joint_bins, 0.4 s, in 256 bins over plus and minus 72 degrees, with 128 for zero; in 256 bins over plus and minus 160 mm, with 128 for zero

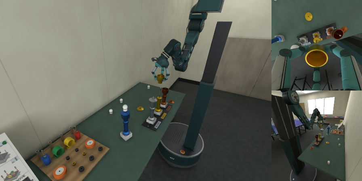R joints -84 25 117 -27 -107 -155, 175 411 331, 1 0 -100, -74 -68 0, 50, tips 0 -34 152, 29 17 152, -28 16 152. Torso joints 839. Base. Camera -158 1252 697, 48 -74 -47, -83 -55 1

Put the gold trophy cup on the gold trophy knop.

124 125 126 130 133 128 60 128 128 128 128 128 128 128 128 128 128 128 128 128
